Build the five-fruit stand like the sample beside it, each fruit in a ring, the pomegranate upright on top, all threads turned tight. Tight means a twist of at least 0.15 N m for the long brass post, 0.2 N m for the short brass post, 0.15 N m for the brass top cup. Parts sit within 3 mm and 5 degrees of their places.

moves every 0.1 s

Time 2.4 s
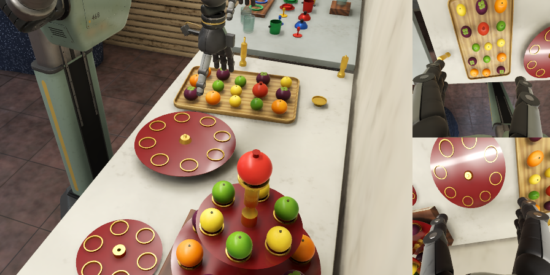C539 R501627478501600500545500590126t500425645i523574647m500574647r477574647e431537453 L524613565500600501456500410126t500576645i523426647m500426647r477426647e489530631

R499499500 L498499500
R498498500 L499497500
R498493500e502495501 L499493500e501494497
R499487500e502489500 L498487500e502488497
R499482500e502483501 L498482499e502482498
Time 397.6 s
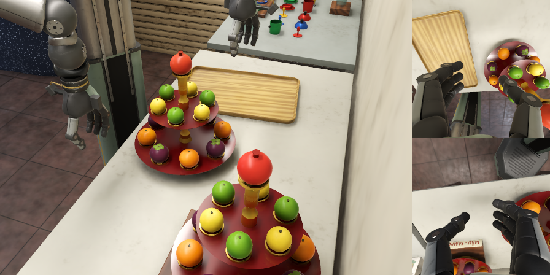C539 R423647435500600500537500593044t500469645i523529646m500530646r477529646e358539430 L521619506500600500455500411068t500543645i523459646m500458647r477459646e557516562

done
